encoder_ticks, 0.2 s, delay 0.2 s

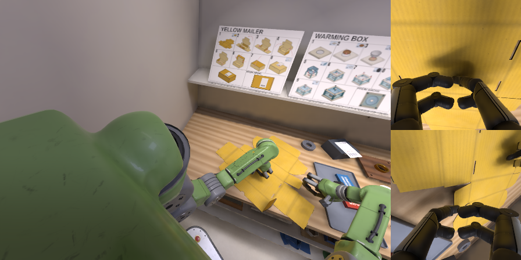R joints -1 35 24 35 60 -99 -63, 692 -61 55, 18 49 -85, -11 87 48, 0, tips 1 2 146, 18 11 108, -18 11 108, -18 -11 108. L joints -5 6 35 67 41 -117 -41, 586 143 18, 21 -5 -98, -6 100 -7, 0, tips 0 -2 146, 18 -11 108, -18 -11 108, -18 11 108. Torso joints 752. Base. Head 54 46. Camera 77 66 740, 40 56 -72, 81 -58 0
2033,2446,2324,2441,2727,926,1329,0,1,2,146,18,11,108,-18,11,108,-18,-11,108,1987,2111,2447,2809,2513,719,1580,0,0,-2,146,18,-11,108,-18,-11,108,-18,11,108,752,0,0,2048,2665,2575

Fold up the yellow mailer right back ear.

2034,2491,2239,2402,2696,1014,1252,0,0,0,146,18,12,109,-18,11,108,-18,-11,108,1986,2115,2433,2799,2506,733,1572,2,3,7,151,18,-12,109,-18,-11,108,-18,11,109,751,0,0,2048,2665,2575
